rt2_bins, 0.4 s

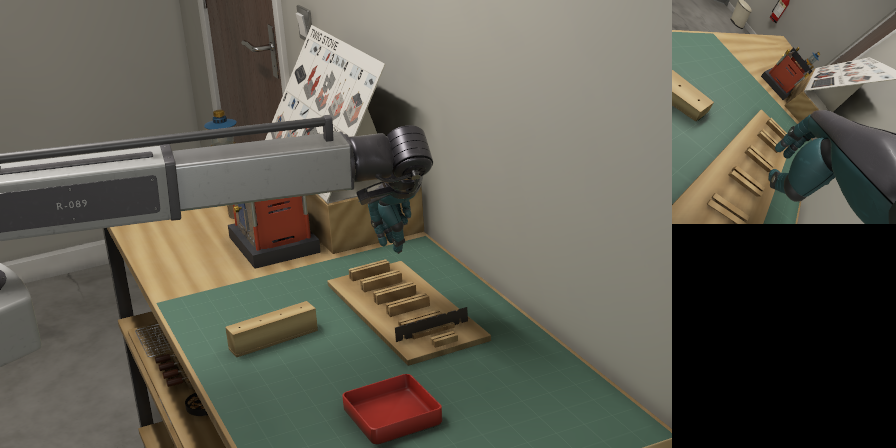R 724 -277 151, 11 -4 -99, 35 94 0, 25, tips 15 28 122, 24 67 123, 7 67 123, -9 31 78, -18 32 70. Base. Camera -550 -1551 964, 61 68 -39, 71 -69 -9

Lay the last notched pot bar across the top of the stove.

0 114 60 94 129 127 124 186 128 128 128 128 128 128 128 128 128 128 128 128 128 128 128 128 128 128
